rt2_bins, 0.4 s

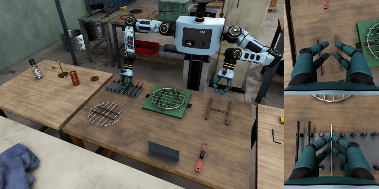R 462 -429 38, 56 -3 -83, -5 -100 0, 0, tips 18 -6 132, 19 7 132, -19 9 132, -19 -8 132. L 491 213 165, 51 -12 -85, -22 -98 0, 14, tips 19 15 131, 19 -15 131, -19 -15 131, -19 15 131. Base. Camera 1482 167 871, -72 -32 -61, -37 93 -6

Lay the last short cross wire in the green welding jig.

0 128 128 131 128 128 128 255 128 128 127 128 127 127 128 127 127 128 129 127 128 128 128 128 128 128 223 128 128 128 128 128 128 128 128 128 128 128 128 128 128 128
